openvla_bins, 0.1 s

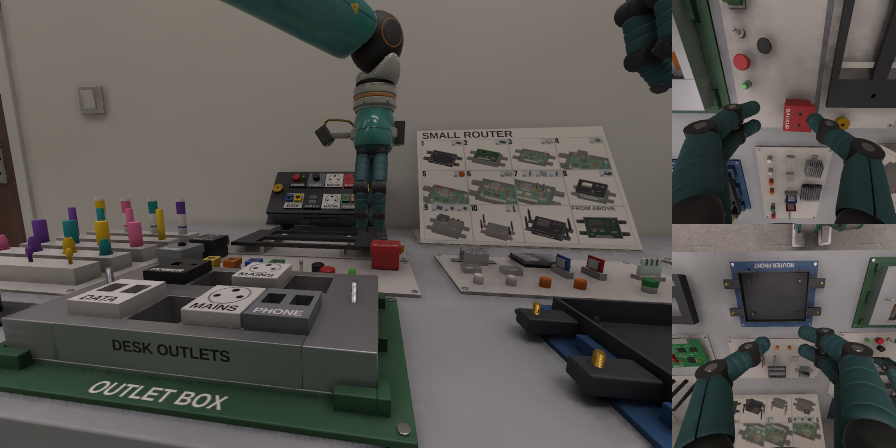R 264 -112 187, 0 99 16, -99 -2 11, 30, tips 0 -24 146, 12 23 147, -12 23 147. L 53 -11 404, 0 99 15, 20 -14 97, 52, tips 0 35 145, 12 -34 147, -12 -34 147. Base. Camera 134, 0 -99 -16

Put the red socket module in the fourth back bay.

128 128 128 128 128 128 62 128 128 128 128 128 128 128 128 128 132 134 132 128 128 128 106 128 128 128 128 128 128 128 128 128 128 128 128
